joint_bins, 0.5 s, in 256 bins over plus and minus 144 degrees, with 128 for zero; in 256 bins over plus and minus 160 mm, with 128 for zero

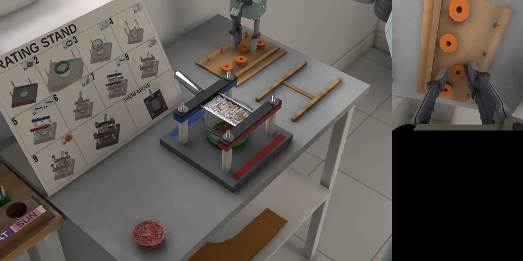R joints 41 98 -86 83 -83 95 -77, 804 9 41, 0 -1 -100, 87 49 0, 39. Torso joints 583. Base. Camera -204 772 882, 63 -38 -68, -51 -86 0

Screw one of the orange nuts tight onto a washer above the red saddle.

128 127 127 128 127 127 128 83 128 128 128 128
